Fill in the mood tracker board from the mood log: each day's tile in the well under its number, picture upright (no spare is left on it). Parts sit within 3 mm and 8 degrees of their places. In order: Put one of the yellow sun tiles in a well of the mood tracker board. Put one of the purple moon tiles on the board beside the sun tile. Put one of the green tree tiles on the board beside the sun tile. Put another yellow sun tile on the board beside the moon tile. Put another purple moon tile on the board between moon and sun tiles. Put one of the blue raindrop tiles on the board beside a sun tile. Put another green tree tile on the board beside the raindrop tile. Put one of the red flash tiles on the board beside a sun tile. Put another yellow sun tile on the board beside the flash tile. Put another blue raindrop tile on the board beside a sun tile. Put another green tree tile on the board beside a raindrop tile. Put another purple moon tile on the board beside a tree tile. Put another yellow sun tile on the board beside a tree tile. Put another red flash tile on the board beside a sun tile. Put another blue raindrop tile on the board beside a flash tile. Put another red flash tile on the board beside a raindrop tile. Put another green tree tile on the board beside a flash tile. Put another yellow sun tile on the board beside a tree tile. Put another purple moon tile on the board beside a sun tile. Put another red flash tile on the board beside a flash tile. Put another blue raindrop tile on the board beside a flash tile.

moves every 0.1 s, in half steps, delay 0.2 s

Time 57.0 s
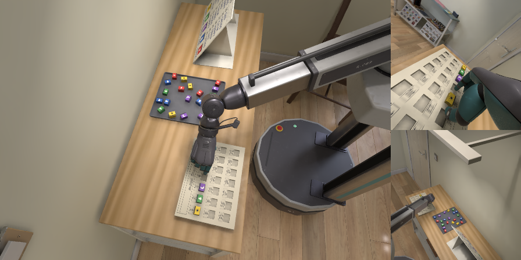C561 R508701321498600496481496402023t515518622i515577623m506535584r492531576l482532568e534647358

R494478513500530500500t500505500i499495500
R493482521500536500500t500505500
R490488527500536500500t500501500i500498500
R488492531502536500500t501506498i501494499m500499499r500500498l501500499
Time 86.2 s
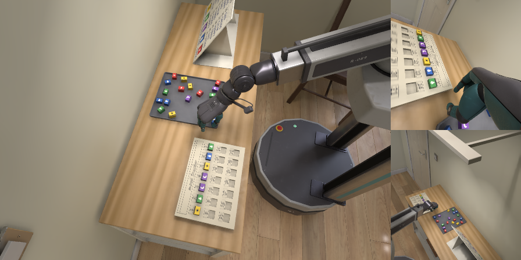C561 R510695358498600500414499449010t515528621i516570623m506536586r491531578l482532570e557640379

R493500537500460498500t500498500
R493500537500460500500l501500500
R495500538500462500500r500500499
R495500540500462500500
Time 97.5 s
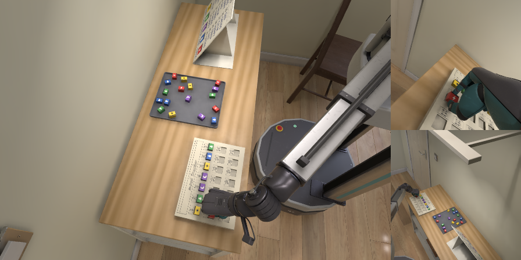C561 R511702279499600501403499523000t515533622i516563622m507533570r492528564l483531557e557647293

R500504502r499500500l500500501
Rt500499500i500501500r500500499l500500501
Rt500499500r501500500
Rt500497500i499503501
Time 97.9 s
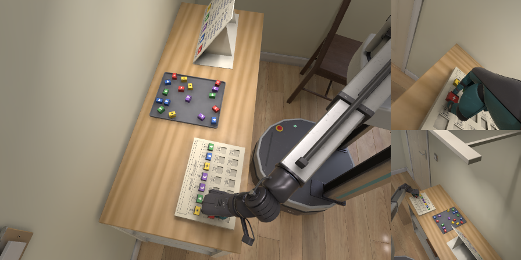C561 R511703279499600501403499523003t515531622i516564622m507533570r492528564l483531556e558648293

Rt500493500i499507501m500500504r500500503l500500502
Rt500491500i500508501m500501505r499499505l500500508
Rm499502511r499502508l500500506
Ri500503500m499501506r499501506l500501509
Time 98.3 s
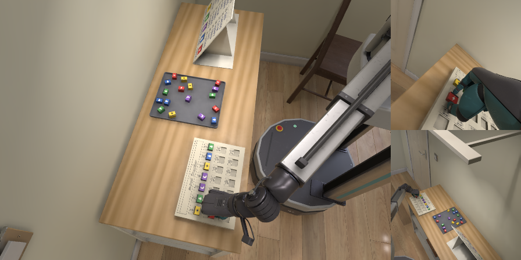C561 R511703279499600500403499523007t515528622i515568623m507533571r493528565l483531557e557648293

Rt500499500m500501504r500501504l500501505
Rm500501506r500501503l500501504
Rr500501503
Rm500501505l500501502
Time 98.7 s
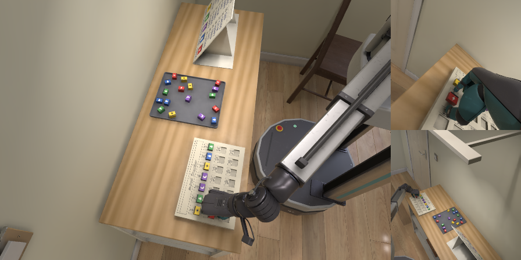C561 R511703279499600500403499523018t515521622i515573623m507534579r492529574l482531566e557648293

Rm500501503r499501502l500501502
R500492502m500501502l500501502
R498482504r500501501
R497476506500496500500
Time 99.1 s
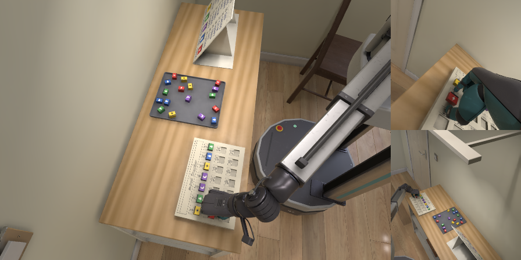C561 R511703279499600500403499523018t515521622i515573623m507535585r492530577l482532568e557648293

R496474512500490500500t500502500i500497500l500500502
R491476523500478500500t500504500l500500501
R485478534500468500500l500500501
R481484550498464500500t500502500
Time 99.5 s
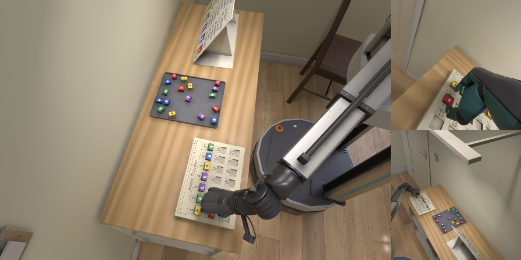C561 R511699280499600501402499519018t515522622i515573623m507536586r492531578l482533569e558644295

R478488562498464500500
R473492571498464500500
R470496577500464500500
R470498579500462500500
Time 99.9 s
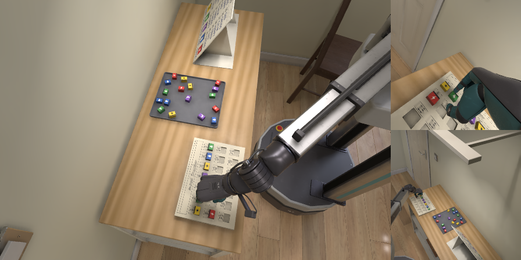C561 R507695290499600500400499494014t515525622i515570623m507536586r492531578l482532570e555641310

R470500579500462500500
R470500579500464500500
R470500579498464500500
R472500579498462500500
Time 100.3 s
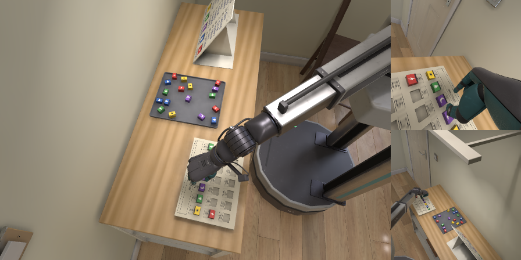C561 R501695306499600500406500466013t515525622i515570623m507536586r492531578l482532570e548640331

R471500581500462500500
R470498579500464500500
R470498579500464498500
R470500579500462498500
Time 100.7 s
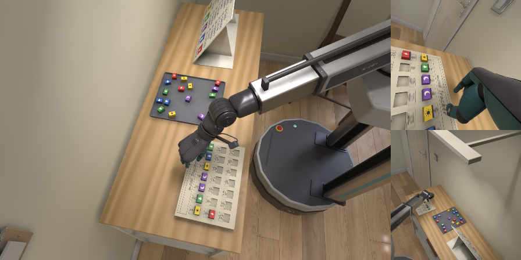C561 R495695323499600500419499441013t515525622i515570623m507536586r492531578l482532570e539640351

R470500579500462500500
R472500579500464500500
R472500579500464500500
R470500579500462500500
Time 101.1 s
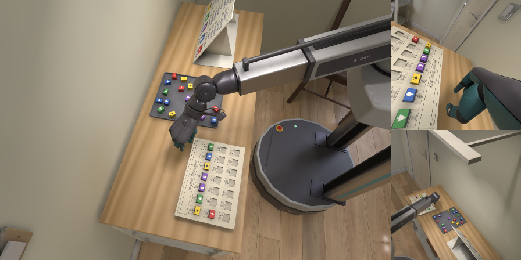C561 R488695340500600500438500421013t515525622i515570623m507536586r492531578l482532570e527641369

R470500577500462500500
R470500577500464498500
R472502577502464498500
R472512573502464500500
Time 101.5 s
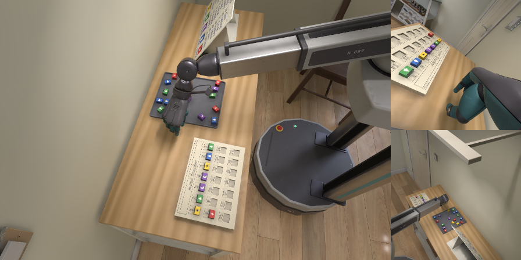C561 R481695358499600499466499406013t515525622i515570623m507536586r492531578l482532570e510641389

R475524565500464500500
R481526554500464498500
R484520542500466498500
R488514531500472500500
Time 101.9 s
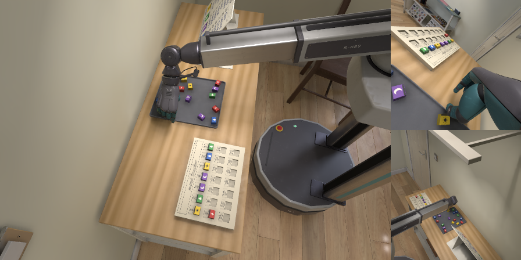C561 R476697372499600500490500401013t515525622i515570623m507536586r492531578l482532570e501644399

R493512521500480500500
R496508512502488500500
R497506506
R500502502
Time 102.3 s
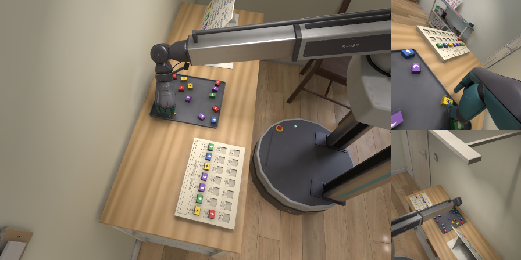C561 R474701379500600499511500401013t515525622i515570623m507536586r492531578l482532570e492647404

hold
hold
hold
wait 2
R502498500
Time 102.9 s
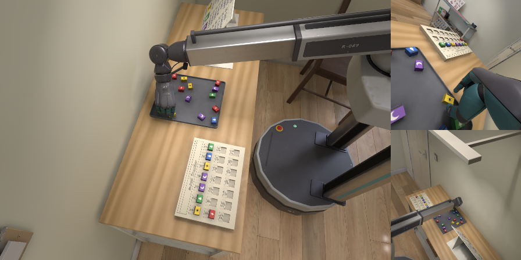C561 R473702379499600501513501401013t515525622i515570623m507536586r492531578l482532570e491648404

hold
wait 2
R502504502
R502508502
R502514502
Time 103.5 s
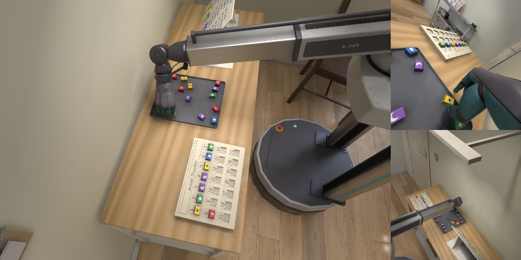C561 R474702379499600501513501401013t515525622i515570623m507536586r492531578l482532570e491648404

R500516502t500501500i500495500
R500514502t500505500i501492499
R500510502
Rt500505500
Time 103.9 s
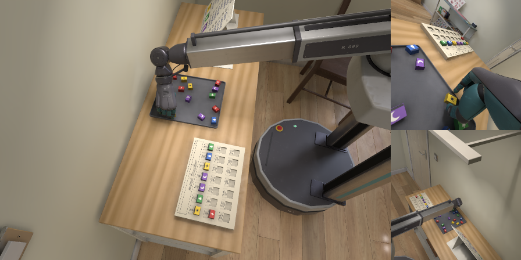C561 R474705379499600500513501401012t515525622i515568623m507536586r492531578l482532570e491650404

Rt500504500i499500500
Rt500499500i499503501
Rt500504499i500499500m500500499r500500499
Rt501512496i501491498m500499496r500499496l501499497
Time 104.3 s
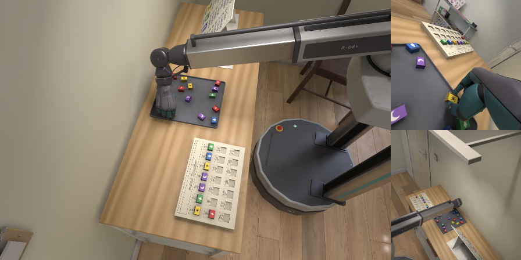C561 R474706379499600501513501401005t515530622i515565623m507536586r492531578l482532570e491651404

Rt501517494i502485496m500498496l502499496
R502498502t501515495m500498496r500499496
R502490502m500498496r500499496l502500496
R500482502m500498496r500499496l501499496
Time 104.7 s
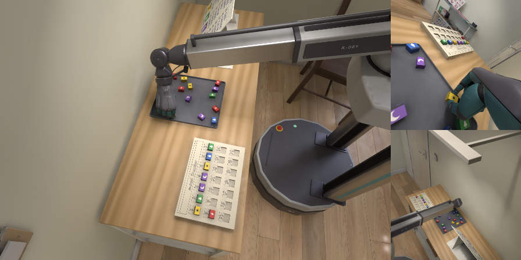C561 R474706379499600501513501401001t515533621i516563622m507535583r492531575l483531567e491651404

R500472498500504500500m500499496r500499496l501499496
R503466494498512500500m500499496r500499496l501499496
R508464485498522500500m500499496r500499496l501500496
R514468474500532500500m500499496r500499496
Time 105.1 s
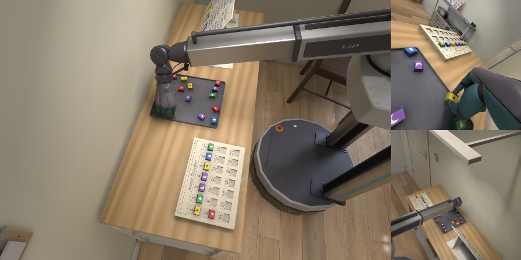C561 R474701378499600500511501401000t515533621i516563622m507533578r492530571l484530562e492648404

R519476460500536500500m500499496r500499496l500500498
R522482452500536500500m500500496r500500496l500500498
R525486445500536500500
R528488441500536500500
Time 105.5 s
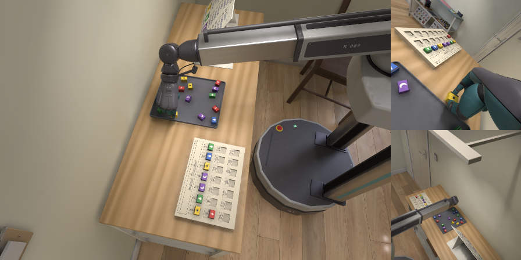C561 R477695371500600500487500401000t515533621i516563622m507532574r492528567l484530558e501642400

R528494439500536502500m500500497r500500497
R528498439500536502500
R528498439498536500500
R528500439500536500500
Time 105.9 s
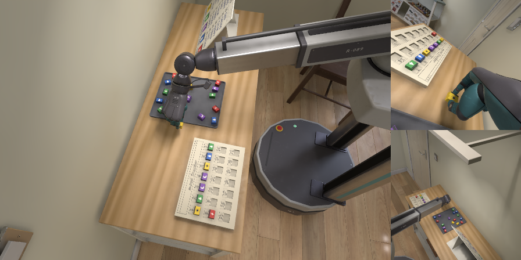C561 R483694358500600501460501408000t515533621i516563622m507532571r492529565l483530556e514640388

R528500439500536502500
R530500439500536502500
R528498439500536500500
R526498439500536500500
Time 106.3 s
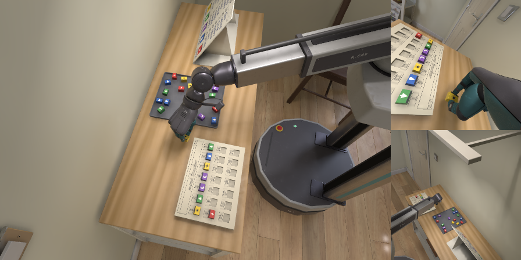C561 R489694344500600501437500423000t515533621i516563622m507532570r492528564l483530556e527640374

R528500439500536502500
R528500439500536502500
R528498437500536500500
R528498437500536500500
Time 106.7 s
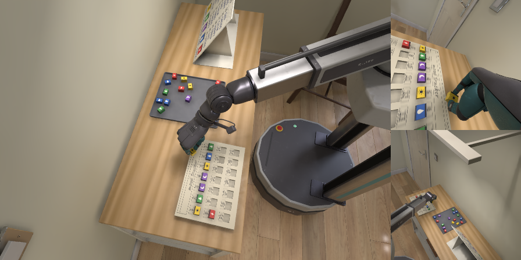C561 R495694330500600501418500443000t515533621i516563622m507532570r492528564l483530556e539639358

R526500439500536500500
R526500439500536500500
R526500439500536500500
R528498439500536500500
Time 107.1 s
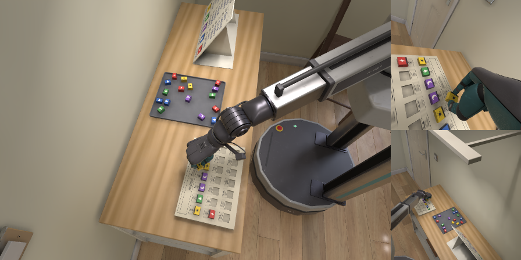C561 R502694316500600501406500467000t515533621i516563622m507532570r492528564l483530556e548639342

R528500439500536500500
R526502439500536500500
R524506443500536500500
R521512450500536500500
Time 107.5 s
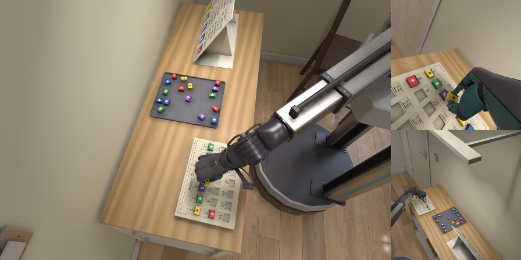C561 R508694302500600501400500494000t515533621i516563622m507532570r492528564l483530556e555639324

R517518460500536500500
R514520470500534500500
R509518479500526500500
R506516489500518500500
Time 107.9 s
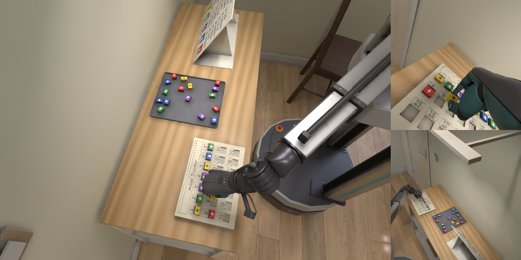C561 R512697292500600501402499521000t515533621i516563622m507532570r492528564l483530556e559642307

R503512494500510498500
hold
hold
R500500502
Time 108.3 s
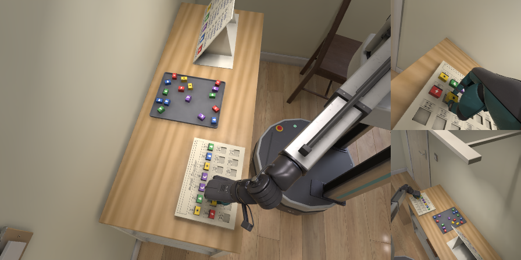C561 R514700289500600501405500532000t515533621i516563622m507532570r492528564l483530556e560645300

hold
R498500502
hold
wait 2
R498498504
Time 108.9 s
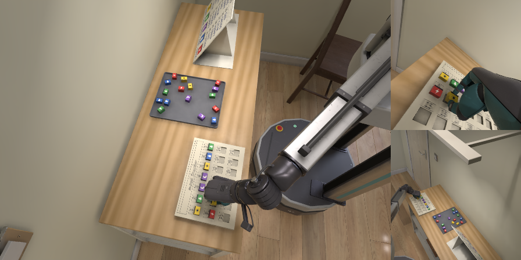C561 R514700289500600501405500532000t515533621i516563622m507532570r492528564l483530556e559645300

hold
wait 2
R500504500
R500508500500498502500
R500508500
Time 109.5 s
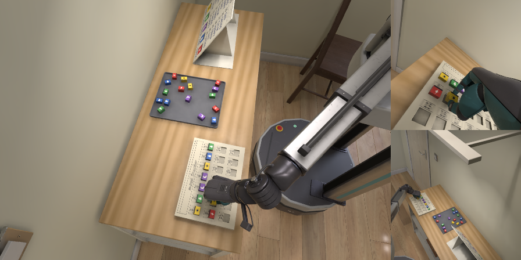C561 R513700289500600501405500532000t515533621i516563622m507532570r492528564l483530556e559645300

R500508502498498500500t502510497i502490498
R500508502t501504499i501497499r500500499
R498508502t500499500i500501500r500500501
R498506502r499500500
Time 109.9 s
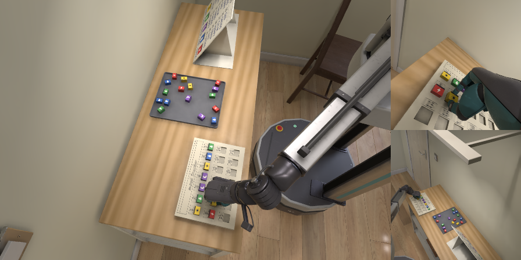C561 R514702289500600501405500531000t516533621i516563622m507532570r492528564l483530556e560647300

Rt500499500r500500499
Rt500499500i500501500r500500499
Rt500497500i500503500
Rt500491500i500508501m500500504r500500503l500500502
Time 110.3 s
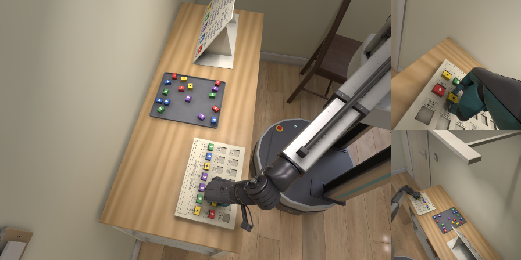C561 R514703289500600501405500531003t515531622i516565622m507532570r492528565l483530556e560648300

Rt500491500i500509501m500501506l499500508
Ri499506500m500502512r499502509l499500507
Rm500502511l499502510
Rm500501504r499501505
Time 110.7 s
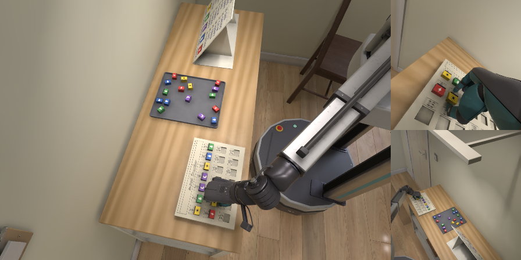C561 R514703289500600501405500531015t515523622i516573623m507532574r493528568l483530561e559648300

R500494502m499501503r500501503l500501505
R500484502m499501503r500501503l500501504
R497478506500502500500m500501503l500501502
R494474511500504500500i500502500m500502504l500501502
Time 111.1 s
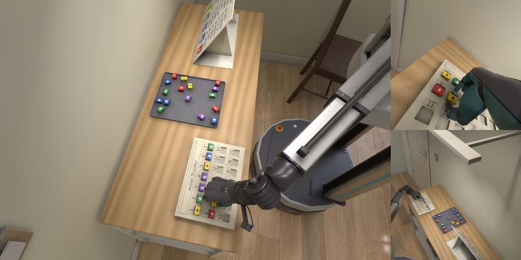C561 R514702289500600501405500531018t515521622i515574623m506534582r492530576l482532568e560647300

R491474523500510500500t500504500i500499500r500500501
R487478541500516500500i500498500
R478484560500518500500
R472486577500518500500i500498500
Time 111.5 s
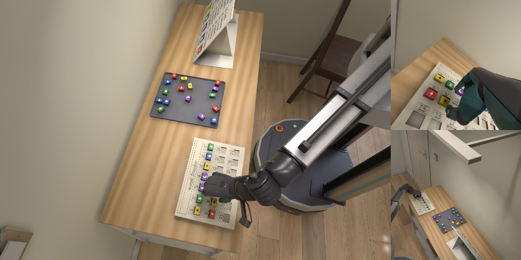C561 R512697292500600501407500536018t515523622i515574623m506536586r492531578l482532570e559643302

R466490590500518500500i500498500
R465496600500520500500i500501500
R464500604500520500500t500505499i500496500m500500499r500500498l501500499
R462500604502520500500t499500500i500502500m500500501r499500500l501500500
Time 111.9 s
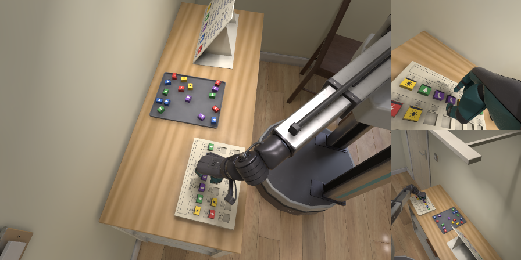C561 R505695312500600500414500550014t515525622i515572623m506536586r492531578l482532570e551640316

R462500604502520500500t500499500i500498500
R462500604500518500500t500503500i500497500m500500499r500500499
R462498604500518500500t500499500i500502500m499500500r500500499l500500501
R462498604502520500500i499500500m500501500
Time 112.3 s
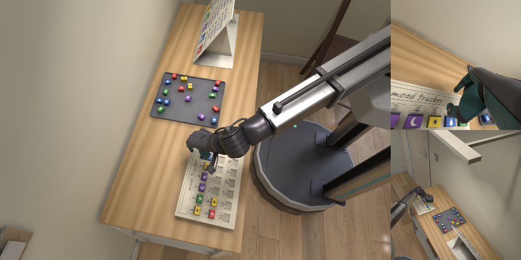C561 R498695332500600500421500561013t515526622i515571623m506536587r491531578l482532570e545640328

R464500604502520500500i500501500m500500501
R462500604500520502500i500499500
R462500604500518502500
R462500604502518500500
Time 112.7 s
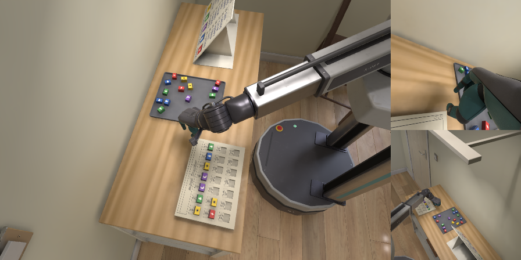C561 R490695354500600500430500572013t515526622i515571623m506537587r491531578l481532570e536640344

R464498604502520500500
R465498602502520500500
R463500602500518500500
R462500604500518500500
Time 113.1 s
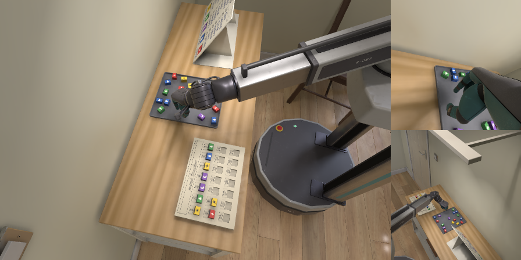C561 R482695377500600500442500581013t515525621i515570623m506536587r491531578l481532570e527641360

R464500604502520500500
R464500604502520500500
R465508598500520502500
R468522589500518502500
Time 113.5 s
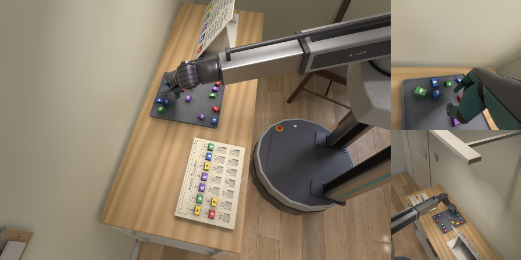C561 R474695399501600500454500589013t515525621i515570623m506536587r491531578l481532570e516641377

R474526575502518500500
R478522562502518500500
R484516544502516500500
R490512529500512500500
